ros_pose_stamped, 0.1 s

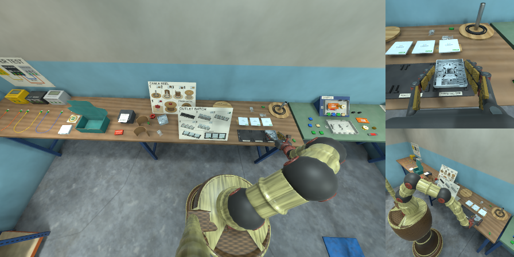R 567 -480 901, 84 -1 -54, -2 -100 0, 85. Base. Camera 43 186 1878, 50 2 -87, 3 -100 0
pose: {position: {x: 0.5669, y: -0.4796, z: 0.9009}, orientation: {x: 0.877, y: -0.006, z: 0.480, w: 0.005}}
gripper: {position: 0.0848}
base: {forward: 0.0000, left: 0.0000, turn_left: 0.000}

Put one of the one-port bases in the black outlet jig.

pose: {position: {x: 0.5668, y: -0.4787, z: 0.8938}, orientation: {x: 0.877, y: -0.006, z: 0.480, w: 0.005}}
gripper: {position: 0.0762}
base: {forward: 0.0000, left: -0.0002, turn_left: 0.000}
